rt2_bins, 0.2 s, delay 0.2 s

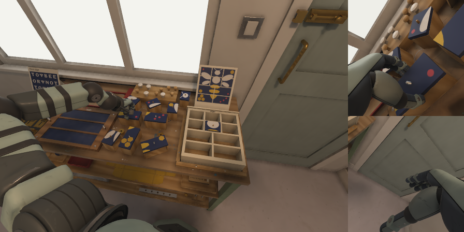R 429 -356 262, 0 0 -100, 100 0 0, 81, tips 13 -10 103, 18 89 104, 3 90 105, -11 90 102. L 479 459 71, -1 1 -100, -96 -28 0, 49, tips 13 -9 105, 20 -71 105, 5 -71 105, -9 -35 48. Base. Head 26 49. Camera 124 36 630, 59 29 -75, 44 -90 0

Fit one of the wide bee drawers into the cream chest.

0 128 128 128 128 128 128 0 128 128 128 128 128 128 128 128 128 128 128 128 129 128 164 128 128 128 147 128 132 129 128 127 128 127 126 128 128 128 128 128 128 128 128 128
